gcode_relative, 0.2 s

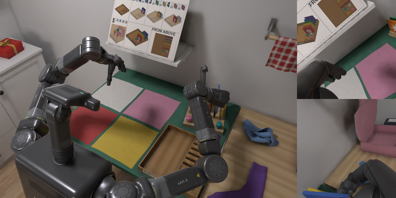R 715 -324 221, 69 16 -71, 22 -98 0, 2, tips 15 36 124, 25 52 126, 6 54 125, -10 42 56, -22 42 51. L 513 116 313, 0 0 -100, -100 0 0, 96, tips 15 12 123, 21 -106 124, 4 -106 125, -13 -107 122, -28 -104 102. Base. Camera -153 -475 956, 63 40 -67, 51 -86 -3

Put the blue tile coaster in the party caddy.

T1 G91 G1 X-18.4 Y-5.0 Z11.1 A0.1 B-0.7 C3.5 S0.0
